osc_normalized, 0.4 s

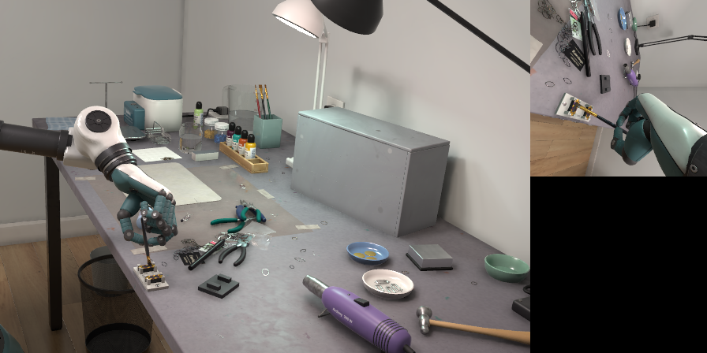R 394 -727 831, -26 -58 -77, 92 -40 -1, 0, tips 17 36 106, 19 53 108, 6 43 71, -9 40 62, -22 39 57. Base. Camera 87 -1683 1313, 45 83 -33, 89 -45 8

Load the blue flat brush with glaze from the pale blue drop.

[0.004, -0.158, -0.004, 0.000, 0.000, 0.000, 1.00, 0.000, 0.000, 0.000, 0.000, 0.000, 0.000, 0.000, 0.000, 0.000, 0.000, 0.000, 0.000, 0.000, 0.000, 0.000, 0.000, 0.000, 0.000]
